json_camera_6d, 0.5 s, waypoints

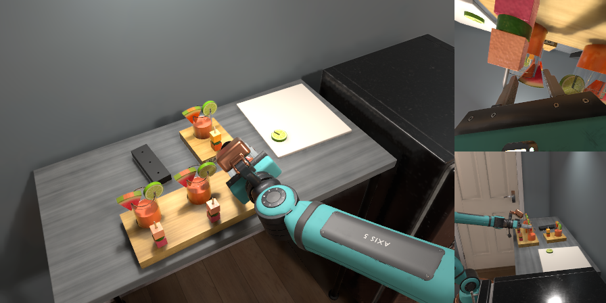R 25 13 887, -35 -46 82, -75 66 5, 52. Base. Camera 1625, -5 -71 -70
{"arm": {"position": [0.025, 0.013, 0.887], "rotation": [0.560, 0.595, 0.576, -0.752, 0.657, 0.054], "gripper": 0.052}, "base": [0.000, 0.000, 0.000]}

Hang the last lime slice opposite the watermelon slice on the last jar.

{"arm": {"position": [0.036, 0.019, 0.850], "rotation": [0.659, 0.496, 0.565, -0.670, 0.729, 0.141], "gripper": 0.052}, "base": [0.000, 0.000, 0.000]}
